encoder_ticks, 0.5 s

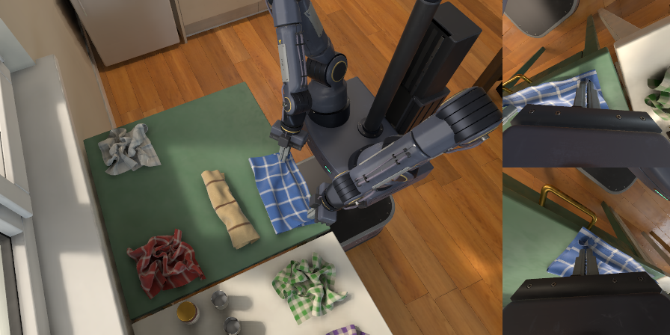R joints -13 25 29 134 -61 33 57, 316 -21 822, 26 18 -95, -57 82 0, 2. L joints -45 8 -49 138 -7 21 -34, 335 200 821, 26 -17 -95, 57 82 0, 3. Torso joints 404. Base. Camera 651 490 1867, -19 -44 -88, -90 44 -3
1898,2335,2379,3572,1353,2422,2699,2,1538,2135,1486,3620,1964,2289,1660,3,404,0,0,2048

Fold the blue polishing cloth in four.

1896,2340,2373,3573,1343,2418,2705,0,1552,2146,1497,3621,1981,2280,1642,5,404,0,0,2048
